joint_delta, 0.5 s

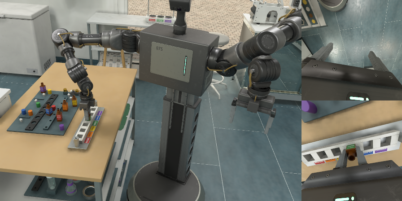R joints 85 72 -121 133 -63 -25 33, 286 -416 60, 0 0 -100, -93 -37 0, 27. L joints -20 137 25 110 -69 39 137, 436 437 421, 0 0 -100, 0 100 0, 110. Torso joints 791. Base. Camera 1307 474 990, -77 -37 -52, -46 89 4

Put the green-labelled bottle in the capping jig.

R500500500500500500500515 B500500500
